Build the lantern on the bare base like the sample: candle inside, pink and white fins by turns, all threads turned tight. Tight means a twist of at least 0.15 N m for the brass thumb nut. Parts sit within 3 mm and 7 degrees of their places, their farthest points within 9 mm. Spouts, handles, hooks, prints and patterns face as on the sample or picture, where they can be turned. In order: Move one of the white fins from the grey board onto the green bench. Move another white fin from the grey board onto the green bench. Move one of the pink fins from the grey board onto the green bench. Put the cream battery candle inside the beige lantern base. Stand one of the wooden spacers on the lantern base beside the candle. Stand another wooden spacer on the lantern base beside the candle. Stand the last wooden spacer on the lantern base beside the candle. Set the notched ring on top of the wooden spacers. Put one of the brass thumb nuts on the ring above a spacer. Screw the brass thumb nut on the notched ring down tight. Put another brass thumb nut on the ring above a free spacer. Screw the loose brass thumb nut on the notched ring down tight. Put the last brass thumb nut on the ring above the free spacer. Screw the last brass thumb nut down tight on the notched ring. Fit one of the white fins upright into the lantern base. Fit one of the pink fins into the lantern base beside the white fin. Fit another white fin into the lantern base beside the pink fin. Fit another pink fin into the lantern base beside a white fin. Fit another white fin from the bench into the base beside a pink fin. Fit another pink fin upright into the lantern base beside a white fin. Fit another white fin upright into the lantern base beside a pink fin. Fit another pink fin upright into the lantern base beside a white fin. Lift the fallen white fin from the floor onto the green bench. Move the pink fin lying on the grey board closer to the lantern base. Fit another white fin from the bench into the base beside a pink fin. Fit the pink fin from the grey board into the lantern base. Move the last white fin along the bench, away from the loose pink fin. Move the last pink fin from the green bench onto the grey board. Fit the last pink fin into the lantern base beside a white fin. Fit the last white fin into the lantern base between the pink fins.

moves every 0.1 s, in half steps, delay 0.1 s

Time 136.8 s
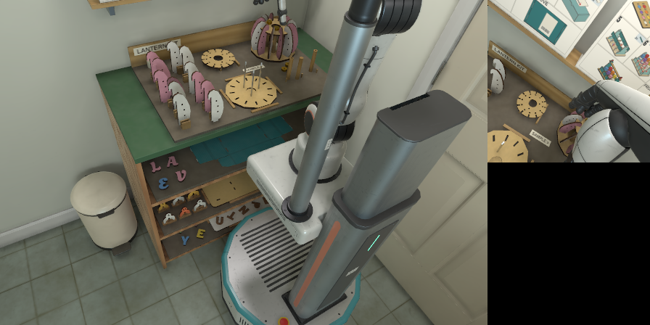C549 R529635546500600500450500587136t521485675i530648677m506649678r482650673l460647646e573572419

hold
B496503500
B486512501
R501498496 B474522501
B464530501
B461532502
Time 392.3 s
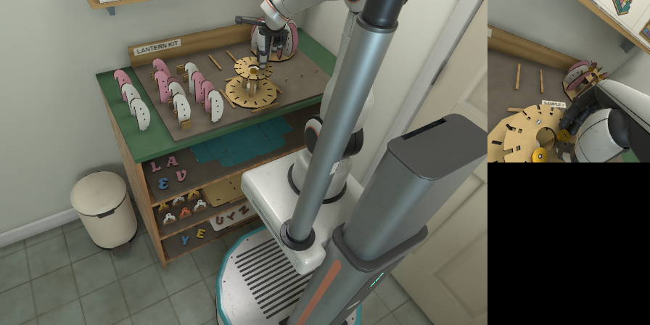C549 R526675530500600500506500600019t521546676i534586678m509587677r486557594l470555584e562559413

Rt500499500i499500500m500496500
hold
Ri500500499m500496500
Rt500504499i500496499m500500499r500500499
Rt501508499i500494499m500498499r500500496l500501497
R501502498500504500500t501511497i499493498m500497498l501500496
R501504498500512500500t501512497i499493498m500495498r500500496l501501496
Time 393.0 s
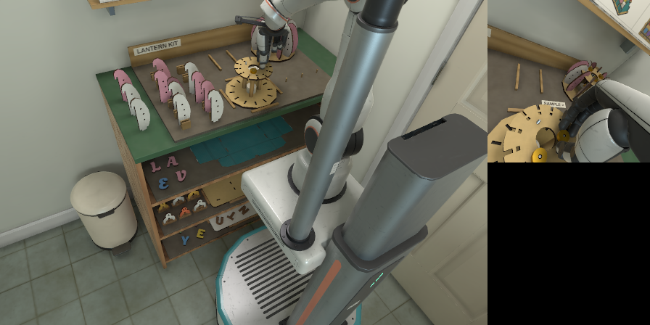C549 R526675530500600500507500600016t521547676i534585678m509584677r486557592l470556583e562559414

R501504498500524500500t501514496i498492498m500494498r500500496l501501496
R501504498500532500500t502516495i498491497m500493497r500500496
R500504500500538500500t503518495i498490497m500493497r500500496l500501497
R502504499500540500500t505520493i498489496m499492496r500501496l500501497
R502504499498538499500t506521493m499491496r499501496l500501497
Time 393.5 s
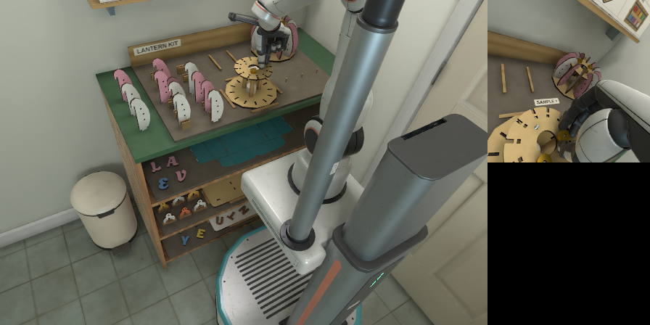C549 R526675530499600500532500595013t518548676i534583678m509583677r486557586l470557577e560559417

R502504501499538498500t507521493r499501496l500501497
R502504501499540498500t508520494r499501496l500501497
R502504499498538499500
R504504499498524499500
Rt510520494r500502499l500501499
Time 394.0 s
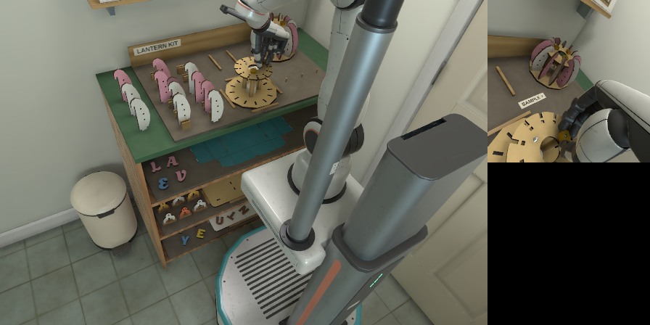C549 R526676530499600500562500579012t517549675i534582677m508583677r486558581l469559573e555560423

hold
hold
R502498499500500500500t510521493i497491497r500502499
hold
hold
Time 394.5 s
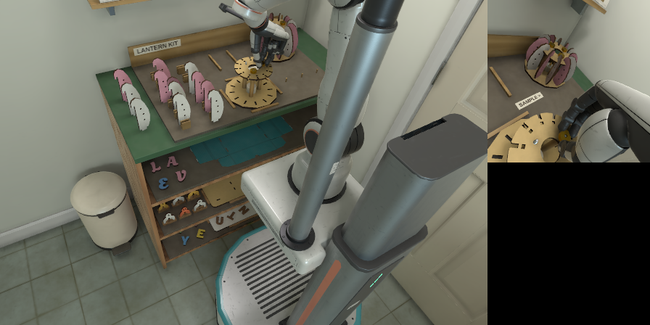C549 R526675530500600500562500578012t519549676i534582677m508582677r486561579l469560572e555561423

hold
R502498499500500500500
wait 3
Rt506514496i498492498m500494498
Rt502504499i499498499m500498499
Rt500499500i500501500m500501500
Rt500499500i500502500m500501500
Rt500498500i500502500m500502500
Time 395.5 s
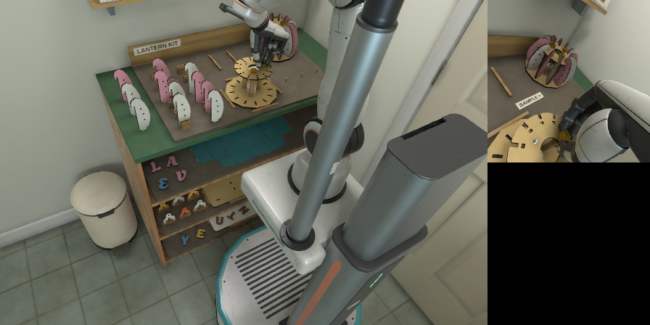C549 R526675530500600500562500579015t519547676i534584678m508584677r486561579l469560572e555560423

Rt501498500i500502500m500502500
R500500500t501498500i500502500m500503500
hold
Rt500500499
R503496497500502500500t500501500i500501500
R505492497
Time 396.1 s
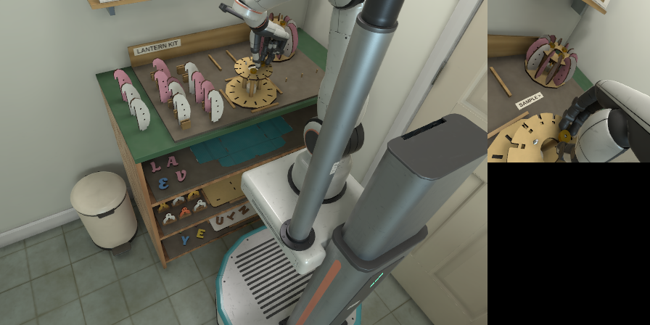C549 R526675530500600500562500578020t520545675i534587678m508587677r486561579l469560572e555560423

R504482499i500502500r500499501l500499501
R499474502t500499500i500502500m500501500
R482468506500492500500t501498500i500503500m500502500r500498506l500498505
R460470512500484500500t501497500m500503500l501499504
R430486521500478500500t501498501r500496506l501498508
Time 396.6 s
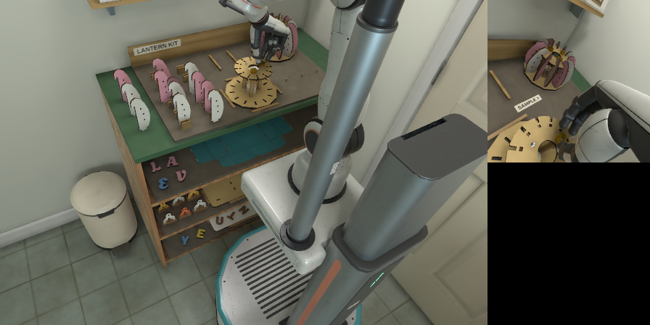C549 R523669531500600500560500580023t520544676i534590678m508589677r486559583l468558575e556560421

R408502527500476500500r500498507l501500505
R397516529500474500500m501501501r500499507
R393522528499474502500l500500502
R391528527499476502500r500500503l500499502
R393532528501476502500
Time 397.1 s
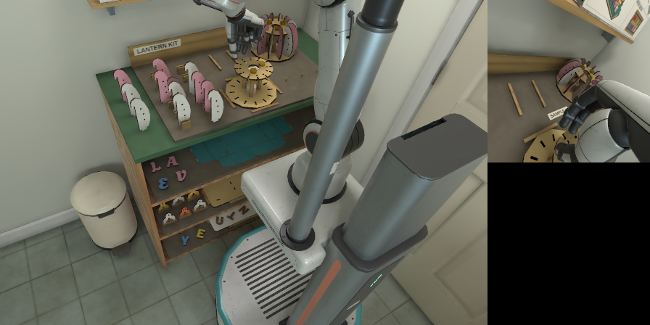C549 R497672538501600499540500592027t521543677i534590678m509591678r486557592l469557582e544565433

R394534526501476502500t500499500r500500501l501499502
R396534524501476502500
R394534526503476503500
R394536526503476505500
R396536524501478504500
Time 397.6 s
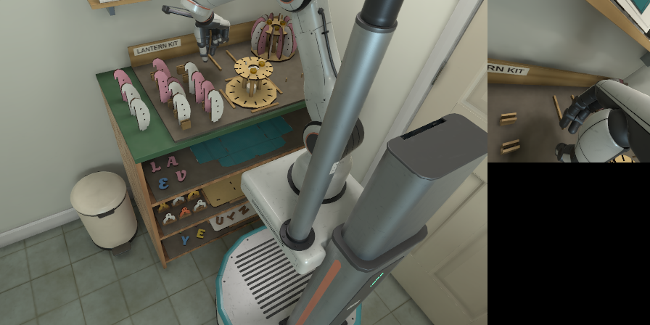C549 R468682545501600500519500598027t521542677i534590678m509591678r486557593l470556584e529575444

R399538523501478502500l500500501
R397540522501476502500
R399540521501478504500
R408540519503480505500
R426538515503484503500
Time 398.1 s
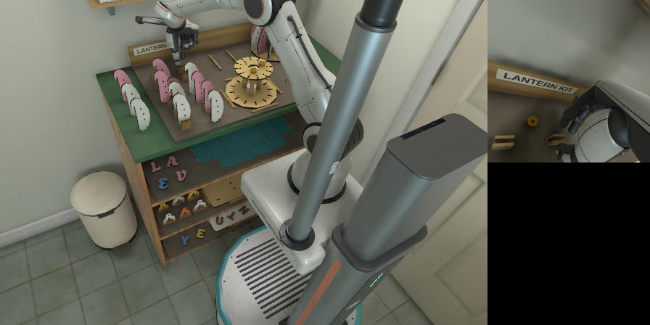C549 R440693551501600499499501600027t521542677i534590678m509591678r486557593l469556585e515591454

R449526511503488505500
R471516507
R489504503501498502500
hold
hold
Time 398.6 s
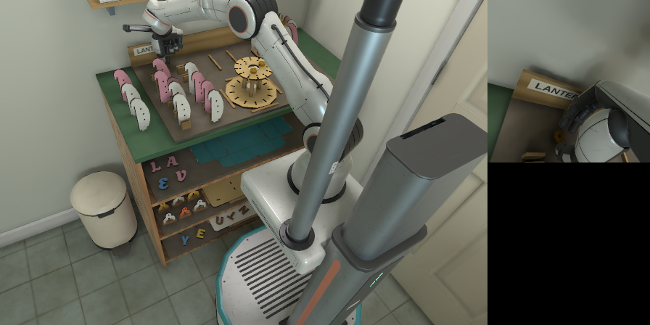C549 R430698553500600500491500600028t521542677i534590678m509591678r486557593l469556585e510597456

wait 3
R504498499
hold
hold
R504494499
R508488494
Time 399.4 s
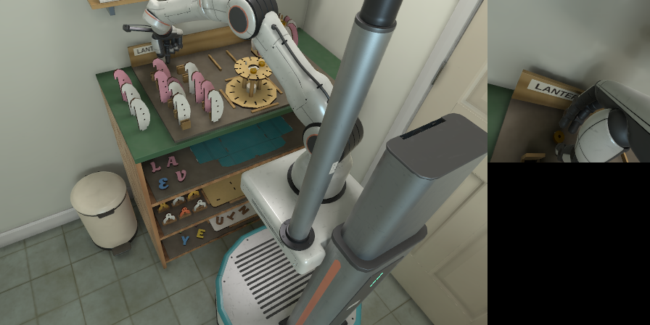C549 R430698553500600500491500600028t521542677i534590678m509591678r486557593l469556585e511597456

R512478485
R520458470
R530442458500498500500
R539426446
R541420439
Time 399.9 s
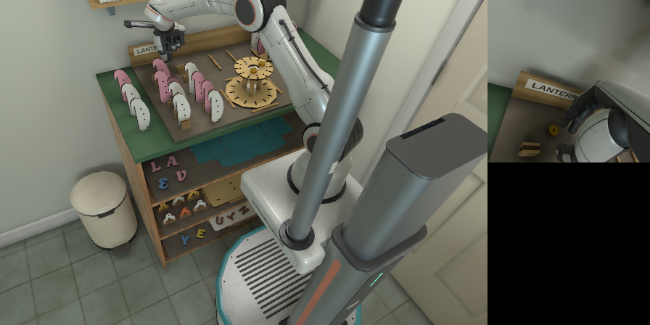C549 R435689546499600501490499600028t521542677i534590678m509591678r486557593l469556585e518584448

R537424437
R531438444
R521458458
R513474474
R507488489
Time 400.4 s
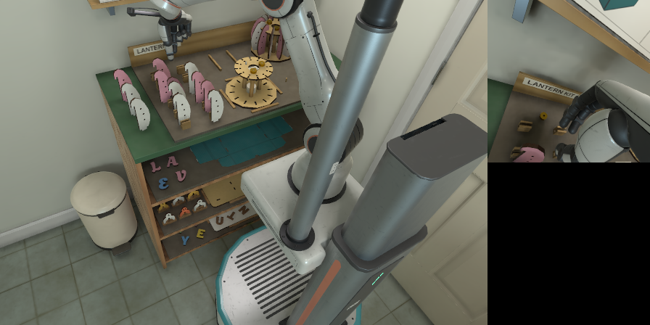C549 R442673532499600501490499600028t521542677i534590678m509591678r486557593l469556585e527573438

hold
R502498499
hold
Rt501501500i500501500
Rt521508500i501519502m500507502r500500502
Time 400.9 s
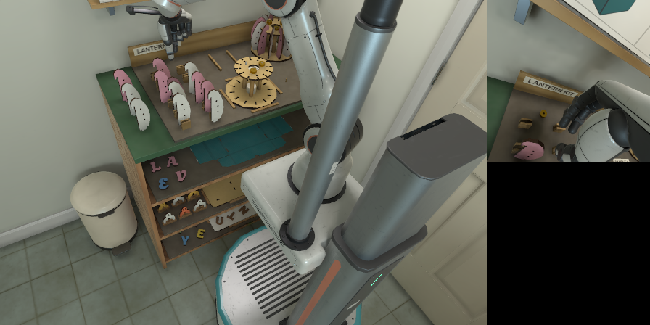C549 R443672531500600500490500600028t521542677i534590678m509591678r486557593l469556585e527573437

Rt555532488i503552498m500540507r499500524l501498509
Rt570557467i504586480m499585497r494538569l495511542
Rt551576446i502586465m497604475r486611566l482559562
Rt506579437i500557466m497584461r490639524l468607534
Rt488552457i500527478r495606482l477601499
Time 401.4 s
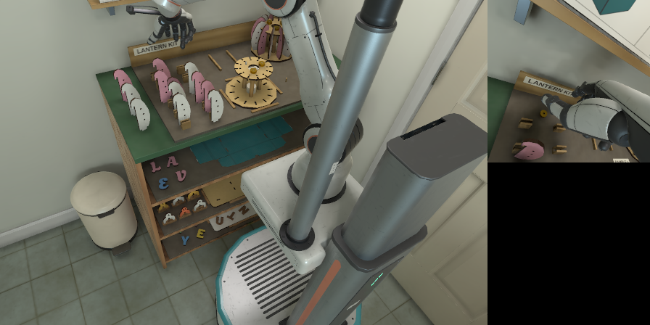C549 R443672531500600500490500600053t599622625i538692649m507701661r474655670l450609649e527573438

Rt491520482i500506494m499511490l492555481
Rt498499502i501495505m500488511r501513489l501519486
Rt496487516i502481517m500428533r502468519l502495503
Rt483480523i503473521m501363502r507391518l510441519
Rt468474523i503468521m501361435r510356464l522391491
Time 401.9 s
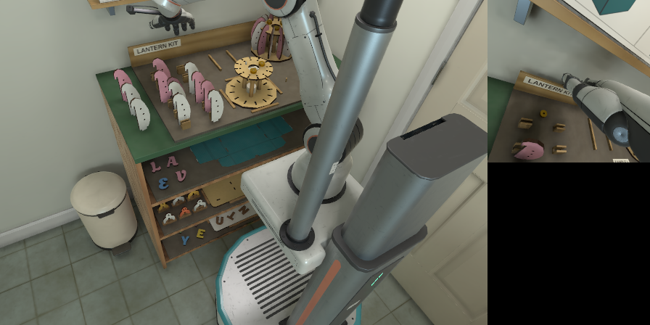C549 R443672531500600500490500600006t580633621i540683657m507639681r478658668l446652639e527573438

Rt467479513i502478513m501417411r508395417l523399447
Rt477488504i501488506r504461422l523448434
Rt491496499i499492504l509492461
Rt498497501i499495502m500501495l499501485
R502500501r500500498l499501495
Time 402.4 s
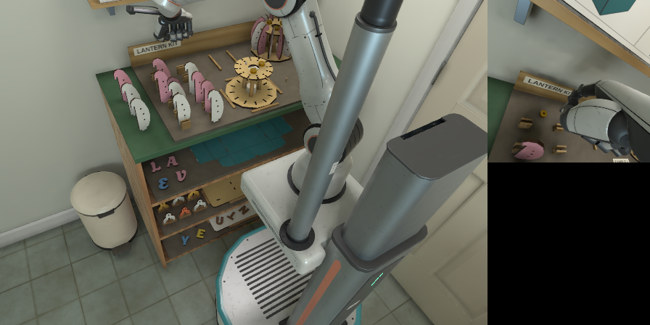C549 R443672531500600500490500600000t547613633i541657672m508557592r486553585l469552582e527573438

R498508506496498501500t500497501l500501496
R491518512492496500500t500499500l501500498
R478540527484492498500
R467558537478486498500
R463568544474484497500
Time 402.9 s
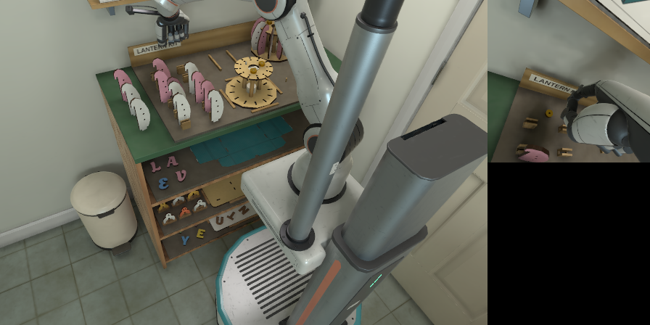C549 R438681536502599489484512598000t547611634i541656672m508557590r486553584l469553577e521581446

R466562541476486498500
R473546530482490499500
R485528519489494501500
R494510507498496501500
hold
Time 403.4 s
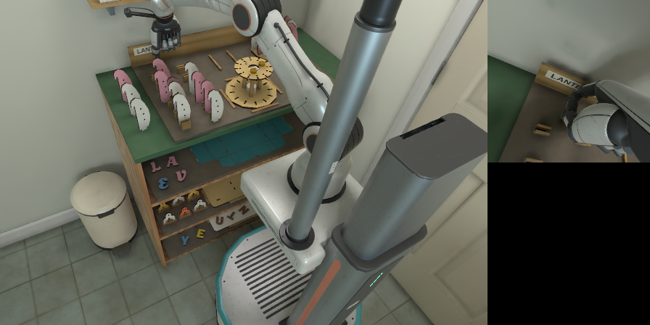C549 R431692542507596474476527593000t547611634i541656672m508557590r486553584l469553577e513597459

hold
hold
hold
Rt499491511i499499501m500499506
Rt495461534i497497503m499500533r500501502l500500501
Rt488422544i494491505m500536574l501501502
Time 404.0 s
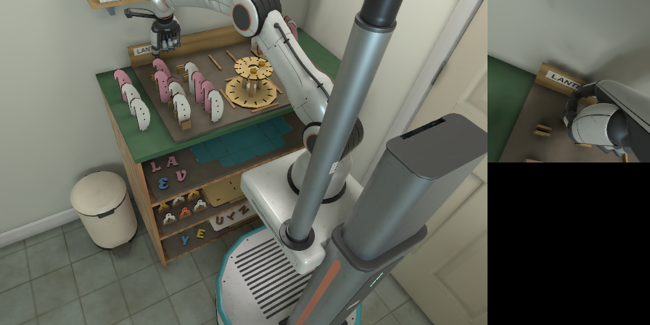C549 R431692542506597475476526594000t547607640i540656673m508556594r486553584l469553577e513597458

Rt478391531i494490505m501582579r500502507l501500502
Rt481418512i496496502m502580552l501502505
Rt486447496m501553514r500501504l501501504
Rt494478495m501525500r500501502
Rm500514499r500501502l500501502
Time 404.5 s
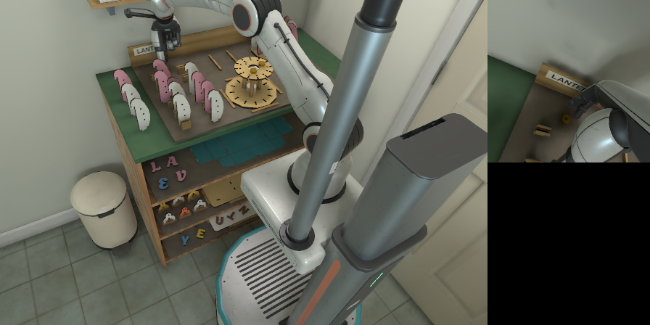C549 R431692542506597475476526594130t523492677i534649677m509637678r486555590l470554583e513597458

hold
Rr500501502
hold
hold
R502502509506506502500t500509501i500493501m500496500
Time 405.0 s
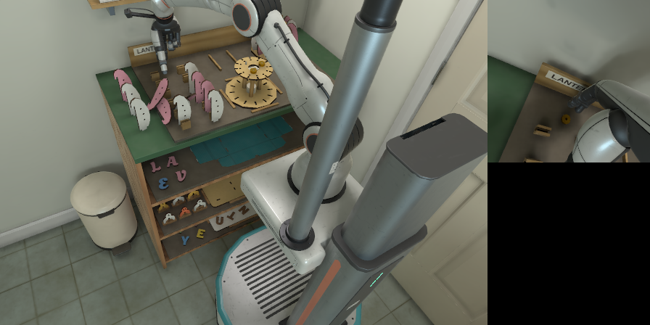C549 R431692542506597475476526594136t521484675i534649677m509649678r486556593l470555584e513597458

R503508519514512504500t500514501i500488501m500490500
R502520532526518505500t500516501i500486501m500488500
R500528539534520505500t500513500i500488500m500488500
R496526532530516504500t500513500i500489500m500488500
R497516520520508503500t500514500i500489500m500488500
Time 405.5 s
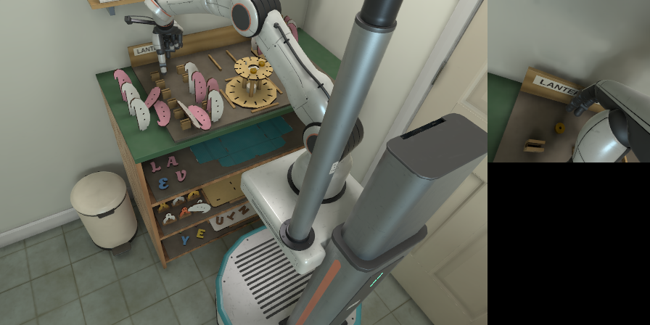C549 R431697551501600493489507599109t522503676i533632678m509634678r486556593l470555584e511596456

R499508512510502501500t500515500i500489500m500488500
Rt500513500i500489500m500488500
Rt500510500i500489500m500488500
R502504499t500509500i500488500m501488500
Rt500508500i500488500m501488500
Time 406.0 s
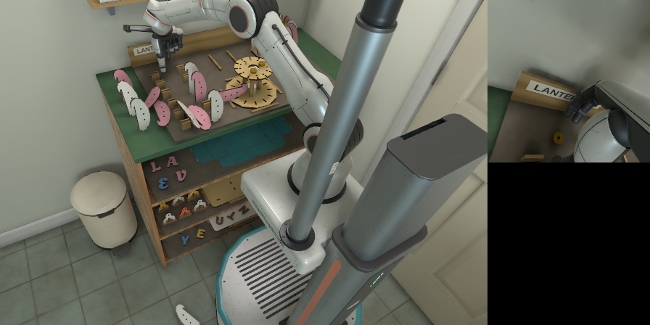C549 R430699553500600501491499600070t522522676i533614678m508613678r486556593l470555584e511597456

Rt500508500i500488500m500488500
Rt500508500i500488500m500488500
Rt500509500i500487500m500488500
Rt500509500i500494500m500495500
Rt500509500i500494500m500494500
